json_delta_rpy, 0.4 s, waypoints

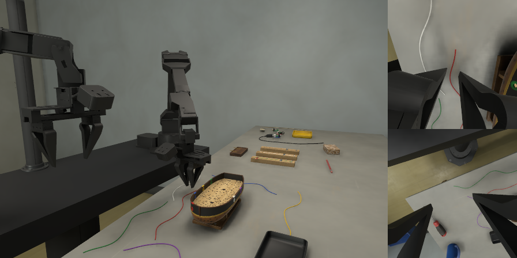R 312 -173 203, 1 -2 -100, 0 100 -2, 66. L 352 179 36, 1 1 -100, 99 -17 1, 20. Camera 798 -468 355, -54 82 -19, 83 55 -1

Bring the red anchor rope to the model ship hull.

{"right": {"position": {"x": 0.1, "y": 0.1, "z": 0.0}, "rotation": {"roll": 0.0, "pitch": -0.1, "yaw": 0.1}}, "left": {"position": {"x": -1.4, "y": -0.2, "z": -23.7}, "rotation": {"roll": 0.0, "pitch": -0.3, "yaw": -0.2}}}
